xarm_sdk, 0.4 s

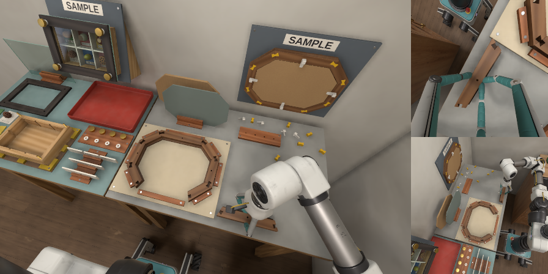R 362 -341 891, 0 0 -100, 100 -1 0, 21, tips 0 -27 199, 7 10 196, -6 10 196. Base. Camera 186 -238 1583, 53 13 -84, 25 -97 1
arm.set_servo_cartesian([361.8, -341.4, 891.1, -180.0, -0.1, 89.7])
arm.set_gripper_position(103)
arm.move_thumb(0.0, -26.6, 199.2)
arm.move_index(7.2, 10.0, 195.9)
arm.move_middle(-6.3, 10.2, 196.1)
base.move(0.0, 0.0, 0.0)

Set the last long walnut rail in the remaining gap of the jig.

arm.set_servo_cartesian([371.8, -210.9, 917.2, -179.8, -0.1, 89.8])
arm.set_gripper_position(30)
arm.move_thumb(0.0, 1.6, 190.7)
arm.move_index(8.3, -12.4, 191.8)
arm.move_middle(-8.4, -12.1, 192.0)
base.move(0.0, 0.1, 0.0)
